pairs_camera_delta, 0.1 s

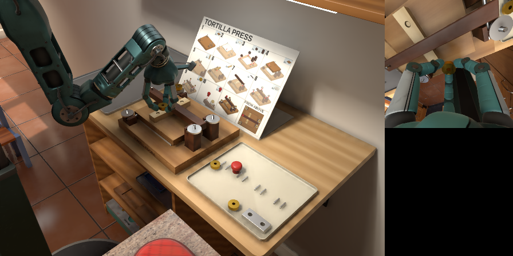R -88 -68 1049, 0 81 59, -26 57 -78, 24, tips 0 -20 152, 17 10 152, -18 10 152. Base. Camera 723, -1 -79 -61

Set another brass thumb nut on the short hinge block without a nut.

position x=-48 y=-7 z=+23 rotation rx=+0.2 ry=-12.3 rz=-9.5 grip=-15 thumb thumb_x=+0 thumb_y=+8 thumb_z=-3 index index_x=-11 index_y=-6 index_z=-5 middle middle_x=+11 middle_y=-8 middle_z=-5
